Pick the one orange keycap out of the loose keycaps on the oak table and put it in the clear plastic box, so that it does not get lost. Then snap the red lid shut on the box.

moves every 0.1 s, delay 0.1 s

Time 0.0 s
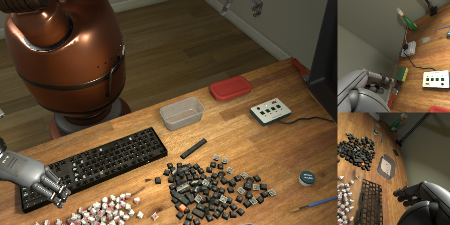C548 R439631317500600500597500475081t513490603i518589604m503590605r489590602e404530371 L555611450500600500403500524081t513510603i518411604m503411605r489410602e470525481

hold
R500499500
L500502500
Re500502503 L500504500e500505500
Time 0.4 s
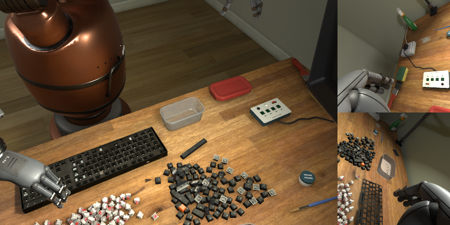C548 R439631317500600500597500475081t513490603i518589604m503590605r489590602e404530371 L555611450500600500403500524081t513510603i518411604m503411605r489410602e470525481

Re500504504 L500507500e499508501
Re500504505 L500508501e499509501
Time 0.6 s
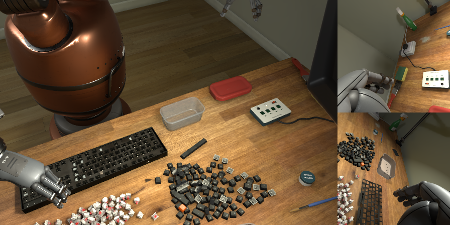C548 R439631317500600500597500475081t513490603i518589604m503590605r489590602e404530372 L555612450500600500403500524081t513510603i518411604m503411605r489410602e470526481

Re500504506 L500510501e500510500
Re500506507 L499513500e500513500
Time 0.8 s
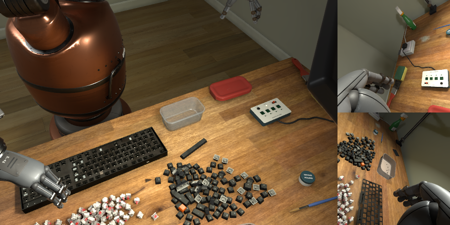C548 R439631317500600500597500475081t513490603i518589604m503590605r489590602e404531373 L555614450500600500403500524081t513510603i518411604m503411605r489410602e470528481

Re500507508 L499514500e499515500
Re500508509 L500515500e499516500
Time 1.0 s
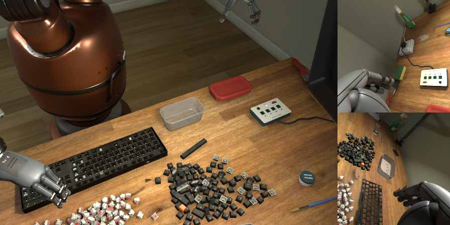C548 R439631317500600500597500475081t513490603i518589604m503590605r489590602e404533374 L555618450500600500403500524081t513510603i518411604m503411605r489410602e470531481

R499498500e500509509 L500517500e500518500
Re499510510 L500519500e500519500
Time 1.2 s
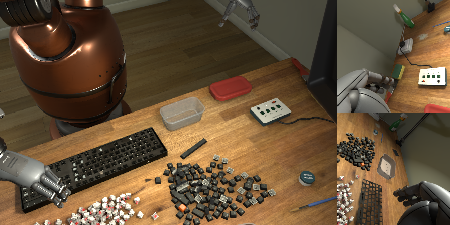C548 R439631317500600500597500475081t513490603i518589604m503590605r489590602e404535376 L555621450500600500403500524081t513510603i518411604m503411605r489410602e470534481

Re499511510 L500519500e500520500
Re499512509 L500520501e500520500
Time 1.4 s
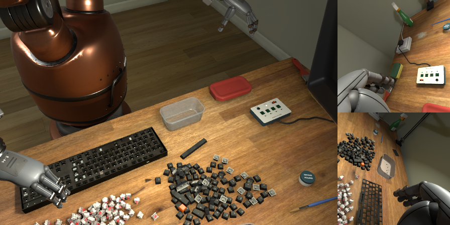C548 R439631317500600500597500475081t513490603i518589604m503590605r489590602e404537378 L555626449500600500403500524081t513510603i518411604m503411605r489410602e470538481

Re499512509 L500521501e500520500
Re499513509 L500522500e501521500
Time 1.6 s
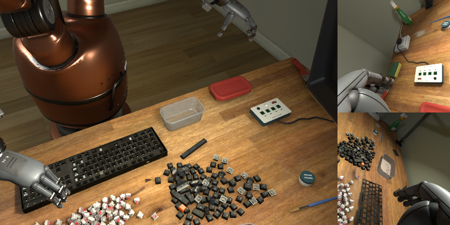C548 R439631317500600500597500476081t513490603i518589604m503590605r489590602e404539380 L555630450500600500403500524081t513510603i518411604m503411605r489410602e470543481

Re499514509 L500522500e501521500
Re499514509 L500521500e500521500
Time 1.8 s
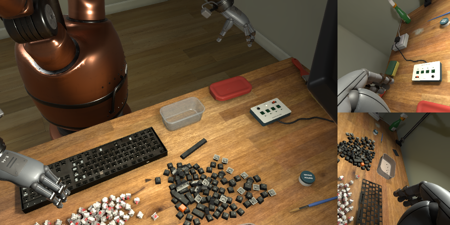C548 R439631317500600500597500475081t513490603i518589604m503590605r489590602e403542382 L555635450500600500403500524081t513510603i518411604m503411605r489410602e471548481

Re499514508 L499521500e500521500
Re499515508 L499520500e500520500
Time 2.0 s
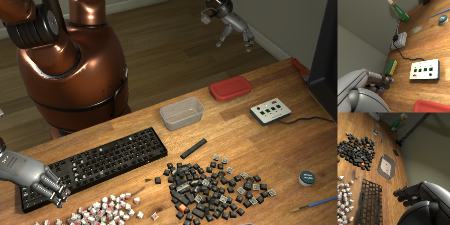C548 R439631317500600500597500475081t513490603i518589604m503590605r489590602e403545384 L555640450500600500403500524081t513510603i518411604m503411605r489410602e471552481

R500500500e499515508 L500519500e500520500
Re499515507 L500519500e500520500
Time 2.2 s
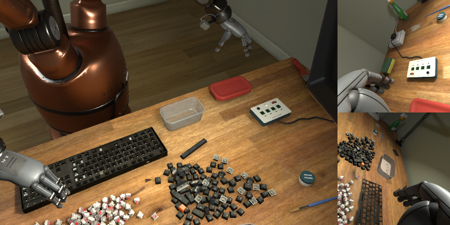C548 R439631317500600500597500475081t513490603i518589604m503590605r489590602e403549386 L555645450500600500403500524081t513510603i518411604m503411605r489410602e471557481

Re499515507 L500518500e499519500
Re499516507 L500516500e499519501
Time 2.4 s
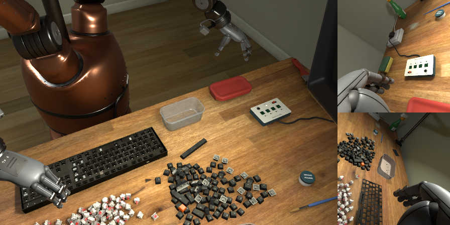C548 R439631317500600500597500475081t513490603i518589604m503590605r489590602e403552387 L555649450500600500403500524081t513510603i518411604m503411605r489410602e471561481

Re499515506 L500514500e499517501
Re499512504 L500513500e499514500
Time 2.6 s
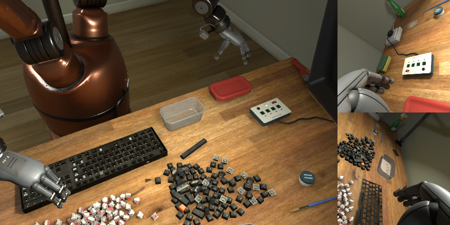C548 R439631317500600500597500475081t513490603i518589604m503590605r489590602e403556389 L555653450500600500403500524081t513510603i518411604m503411605r489410602e471566481

R500500500e499509503 L500511500e500511500
Re499508502 L500509501e500509500
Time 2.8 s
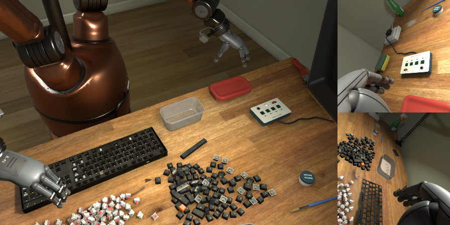C548 R439631317500600500597500475081t513490603i518589604m503590605r489590602e402558390 L555655449500600500403500524081t513510603i518411604m503411605r489410602e470569481

L500507501e500507500
L499505500e500505500
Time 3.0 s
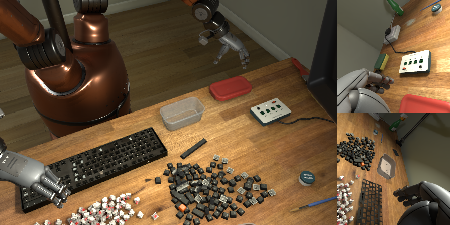C548 R439631317500600500597500475081t513490603i518589604m503590605r489590602e402560391 L555657450500600500403500524081t513510603i518411604m503411605r489410602e470571481

hold
hold
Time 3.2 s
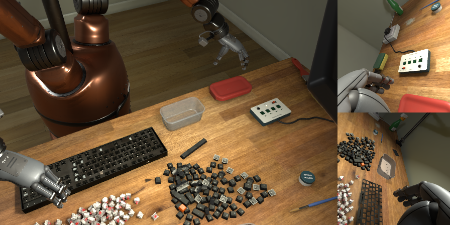C548 R439631317500600500597500475081t513490603i518589604m503590605r489590602e402561391 L555658450500600500403500524081t513510603i518411604m503411605r489410602e470572481

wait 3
Ri499500500m500494500r500499500
Ri497500500m500472495r500483501
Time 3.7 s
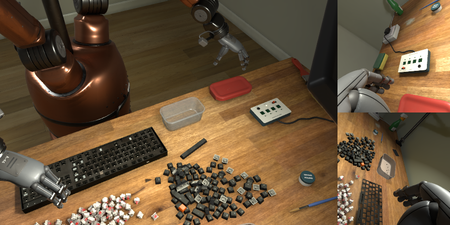C548 R439631317500600500597500475081t513490603i518589604m503590605r489590602e402561391 L555658450500600500403500524081t513510603i518411604m503411605r489410602e470572481

Ri496500500m501453477r501456489
Ri496500500m502456463r502446464
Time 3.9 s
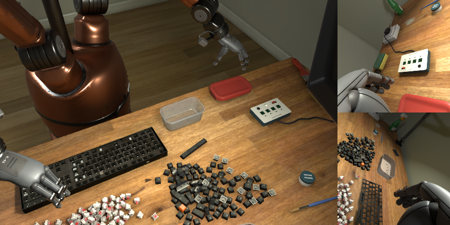C548 R439631317500600500597500475079t513490603i516589604m503573604r489581603e402561391 L555658450500600500403500524081t513510603i518411604m503411605r489410602e470572481

Rm502474466r502462455
Rr501485464
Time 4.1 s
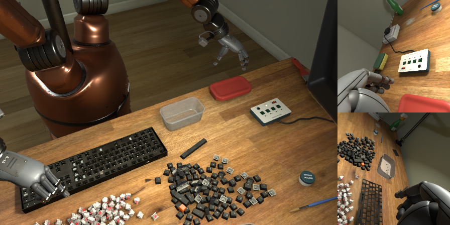C548 R439631317500600500597500475063t513490603i514589604m504541578r491539582e402561391 L555658450500600500403500524081t513510603i518411604m503411605r489410602e470572481

Rm500498493
Rm500499495r500500494
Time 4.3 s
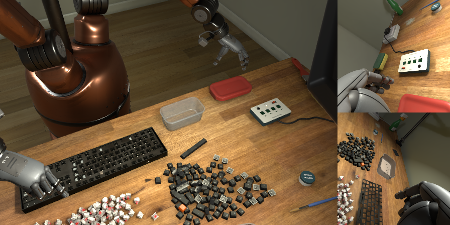C548 R439631317500600500597500475060t513489603i513588604m505537567r491533559e402561391 L555658450500600500403500524081t513510603i518411604m503411605r489410602e470572481

R501501500t500505501i500495501 L501500502
R506504502500501500500t500512501i500488501 L502499508
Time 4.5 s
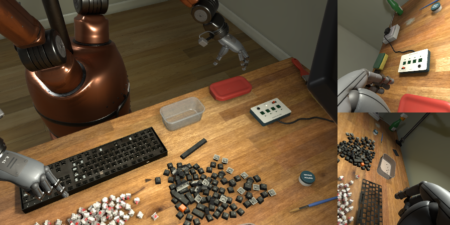C548 R439631317500600500597500475060t513490603i513587604m505537564r491533556e402561391 L555658450500600500403500524081t513510603i518411604m503411605r489410602e470572481

R514507504500503500500t500513501i500488501 L504497516
R524511507500505500500t500513500i500492499 L506495524
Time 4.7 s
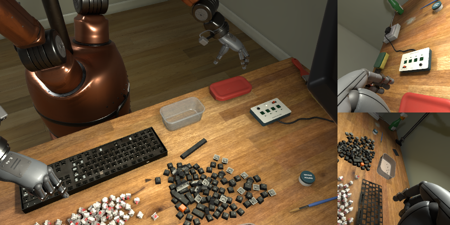C548 R441632317500600500597500474048t513497605i513579606m505536563r491533555e402561391 L556658452500600500403500524081t513510603i518411604m503411605r489410602e471572482

R533515509500506500500t500511500i500492499 L507494530
R539518510500508500500t500513500i500490500 L508493533
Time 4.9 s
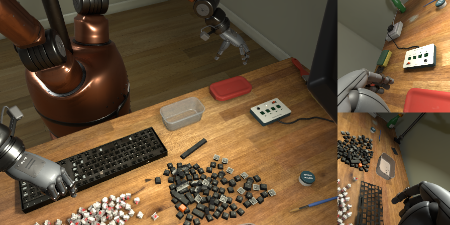C548 R447635319500600500595500470038t513504604i513574606m505536563r491533555e403561391 L557657458500600500403500524081t513510603i518411604m503411605r489410602e472570486

R542520510500509500500t500512500i500488500 L508493533
R544521511500510500500t500509499m500500499 L508494533
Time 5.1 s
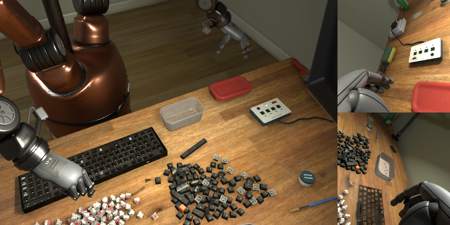C548 R456639321500600500593500464028t513511605i513568606m505536563r491533555e404561391 L559655465500600500403500524081t513510603i518411604m503411605r489410602e473569492

R544522511500510500500t500501500i500496500 L508494533
R544521511499510500500t500501500i500498500 L508494533
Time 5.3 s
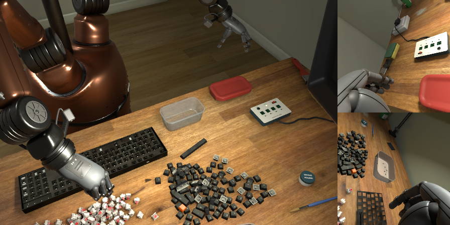C548 R466644323500600500590500457020t513517604i513562605m505536562r491533555e407562389 L561654472500600500403500524081t513510603i518411604m503411605r489410602e474568498

R544521510499510500500t501510498i501487497m500500499r500501499 L508493533
R544521511500510500500t500501500i500499500m500500501r500501500 L508493533
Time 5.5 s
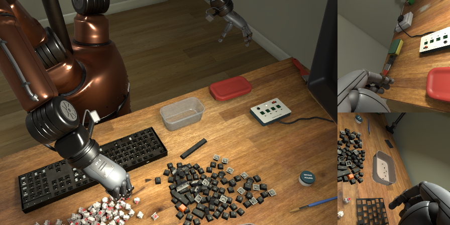C548 R475649325500600500587500450020t513516604i513561606m505536562r491533555e411563388 L563652480500600500403500524081t513510603i518411604m503411605r489410602e475567503

R544521511500510500500 L508494533
R544520511500510500500t499496501r500500501 L508494533
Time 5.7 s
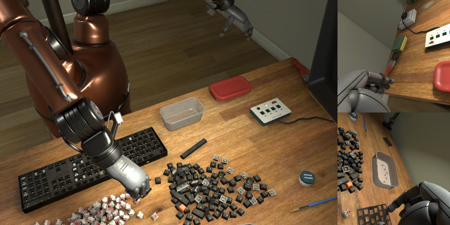C548 R485654328499600500583500444013t513521604i513556605m505536562r491534555e417565386 L564651487500600500403500524081t513510603i518411604m503411605r489410602e476567509

R543521511500510500500 L509493533
R540524510500508500500 L509493533
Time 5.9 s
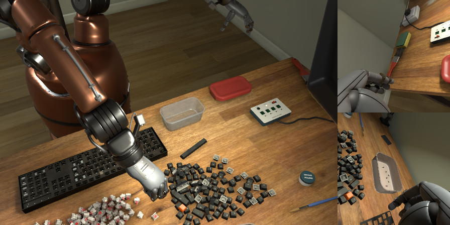C548 R495659330499600500578501438018t513518604i513560605m505536563r491534555e427567386 L566650494500600500403500524081t513510603i518411604m503411605r489410602e477567514

R535527508500505500500 L508493533
R524531506499503500500 L508493532
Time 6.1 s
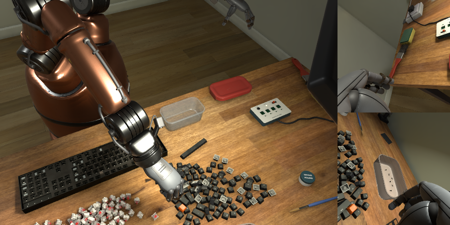C548 R503664332499600500575501434018t513518604i513560606m505536563r491534555e437570388 L568648502500600500403500524081t513510603i518411604m503411605r489410602e477567519

R515532504 L507493532
R507526502500500499500 L507494532
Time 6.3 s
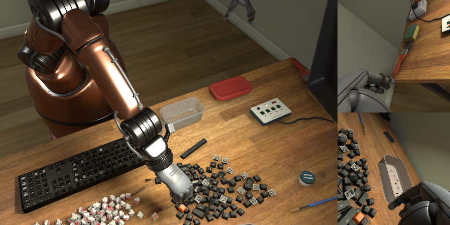C548 R508672333499600500574501433018t513518604i513561606m505536563r491534556e445575389 L570647509500600500403500524081t513510603i518411604m503411605r489410602e477568524

R502518500 L508494531
R500509500 L506495525
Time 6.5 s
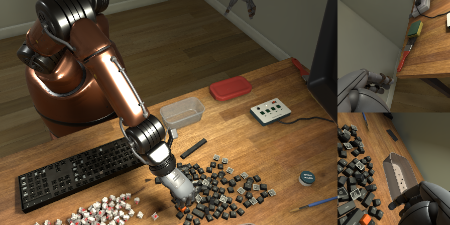C548 R509677333499600500574500433018t513518604i513561606m505536563r491534556e448578387 L572646516500600500403500524081t513510603i518411604m503411605r489410602e478569528

L504496518
L502498509
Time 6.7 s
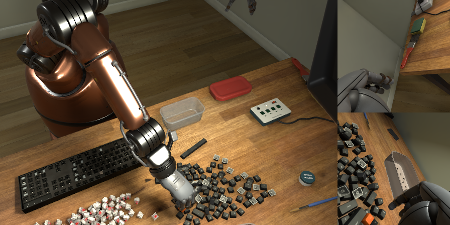C548 R510678333500600500574500433018t513518604i513561606m505536563r491534556e449580386 L573645521500600500403500524081t513510603i518411604m503411605r489410602e478570531

L500499503
hold
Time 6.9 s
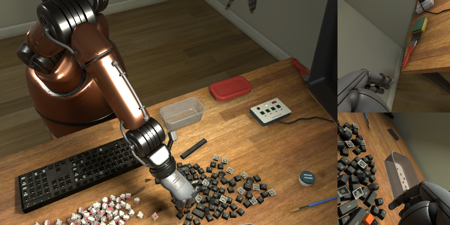C548 R510678333500600500574500433018t513518604i513561606m505536563r491534556e449580386 L573644522500600500403500524081t513510603i518411604m503411605r489410602e479570532

hold
R500507501500501500500
R501515501501502500500
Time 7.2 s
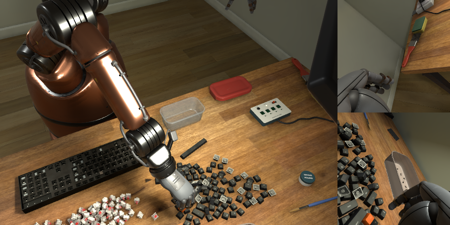C548 R510678333500600500574500433018t513518604i513561606m505536563r491534556e449580386 L573644522500600500403500524081t513510603i518411604m503411605r489410602e479570532

R502519501501502500500
R501519500
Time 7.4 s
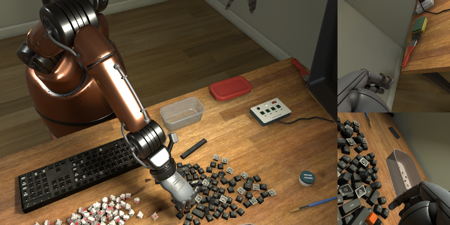C548 R510682334500600500573501432018t513518604i513561606m505536563r491534556e450581386 L573644522500600500403500524081t513510603i518411604m503411605r489410602e479570532

R500516500
R500512500
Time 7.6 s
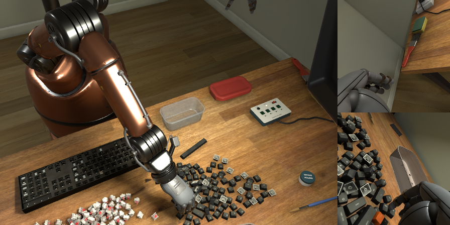C548 R510686334500600501572501431018t513518604i513561606m505536563r491534556e452584385 L573644522500600500403500524081t513510603i518411604m503411605r489410602e479570532

R500506500
hold
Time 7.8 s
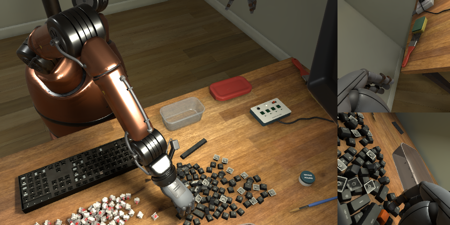C548 R510689334500600501572501431018t512518604i513561606m505536563r491534556e453586384 L573644522500600500403500524081t513510603i518411604m503411605r489410602e479570532

hold
Rt500506500i499495500
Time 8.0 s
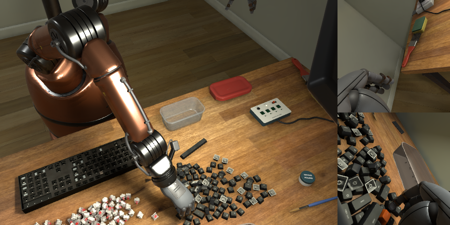C548 R510689334500600501572501431018t512518604i513561606m505536563r491534556e453586384 L573644522500600500403500524081t513510603i518411604m503411605r489410602e479570532

hold
Ri500494500
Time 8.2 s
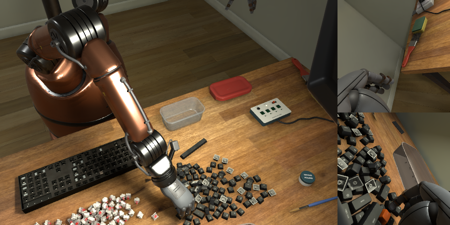C548 R510689334500600501572501431017t512518604i513560606m505536563r491534556e453586384 L573644522500600500403500524081t513510603i518411604m503411605r489410602e479570532

Rt500505500i501494500
Rt500504500i501494500
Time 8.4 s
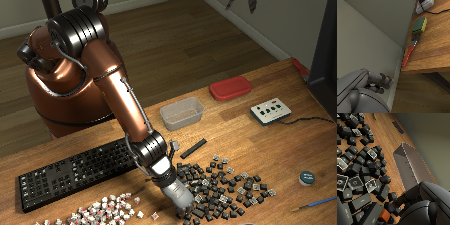C548 R510689334500600501572501431011t513523604i512556606m505536563r491534556e453586384 L573644522500600500403500524081t513510603i518411604m503411605r489410602e479570532

Rt500504500i500494500
Rt500504500i500494500
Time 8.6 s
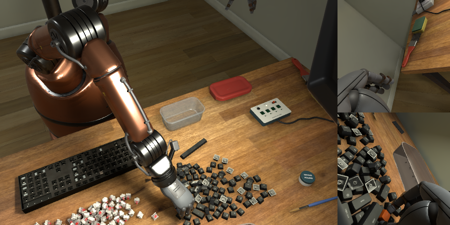C548 R510689334500600501572501431007t513525605i513553606m505536563r491534556e453586384 L573644522500600500403500524081t513510603i518411604m503411605r489410602e479570532

Rt500502499i500497499
Rt500506498i501493497m500500498r500500499
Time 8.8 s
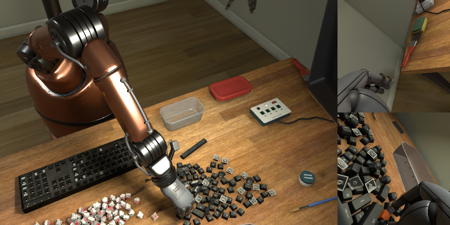C548 R510689334500600501572501431005t513526605i513551606m505536563r491534556e453586384 L573644522500600500403500524081t513510603i518411604m503411605r489410602e479570532

Rt501511497i502490496m500500497r500500497
R500499500t501512496i502489496
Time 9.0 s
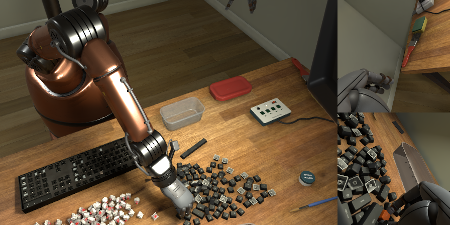C548 R510689334500600501572501431005t513526605i513550606m505536563r491534555e453586384 L573644522500600500403500524081t513510603i518411604m503411605r489410602e479570532

R500494500m500500497
R500488500t501512496m500500497r500500498
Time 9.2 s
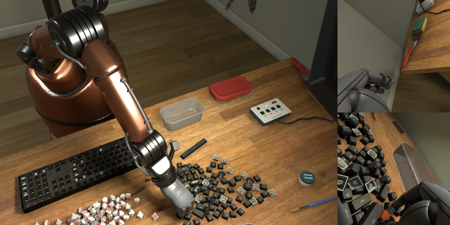C548 R510689334500600501572501431004t512526604i513549605m505536560r491534553e453586384 L573644522500600500403500524081t513510603i518411604m503411605r489410602e479570532

R499481500r500500498
R500477501m500500497r500500498
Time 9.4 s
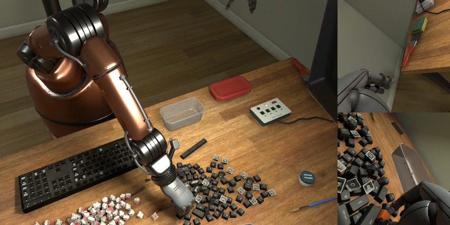C548 R510687333500600501572501431004t513527604i513549605m505536559r491534552e452585385 L573644522500600500403500524081t513510603i518411604m503411605r489410602e479570532

R500480501
R500485500500501500500m500500497r500500498
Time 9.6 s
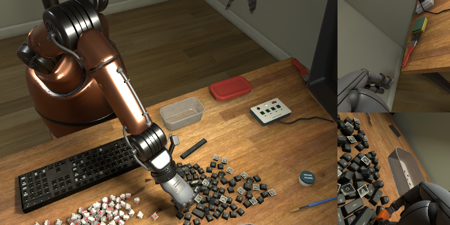C548 R510682334500600501572501431004t512527604i513549605m505537557r491534551e451582386 L573644522500600500403500524081t513510603i518411604m503411605r489410602e479570532

hold
R500497500
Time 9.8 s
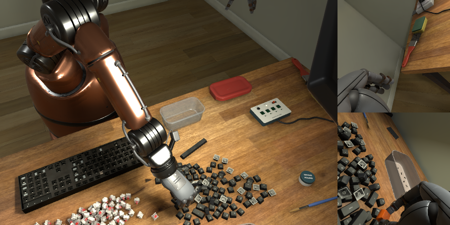C548 R510678334500600501572501431004t512527604i513549605m505537556r491534550e450580388 L573644522500600500403500524081t513510603i518411604m503411605r489410602e479570532

Rm500501498r500501498
hold
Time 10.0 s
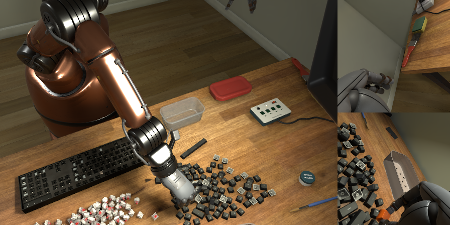C548 R510678334500600501572501430004t512527604i513549605m505537555r491534549e450579388 L573644522500600500403500524081t513510603i518411604m503411605r489410602e479570532

R499499501500499500500
R499495506500497500500
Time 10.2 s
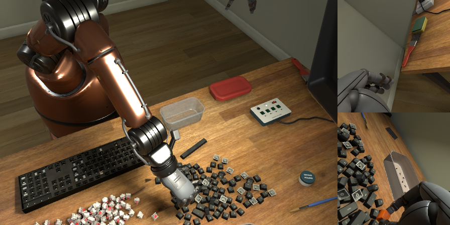C548 R510678334500600501572501430004t512527604i513549605m505537554r491535548e450579388 L573644522500600500403500524081t513510603i518411604m503411605r489410602e479570532

R500489513500495500500t502511497r500501499
R501484523500492500500
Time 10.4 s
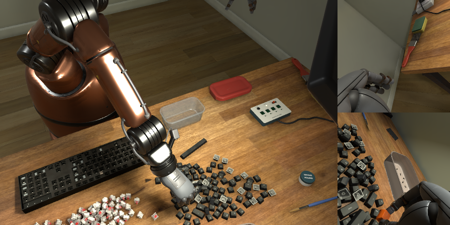C548 R510677335500600501573501432004t512527604i513549605m505538553r491535548e449579388 L573644522500600500403500524081t513510603i518411604m503411605r489410602e479570532

R500481532500488500500
R500483541500485500500
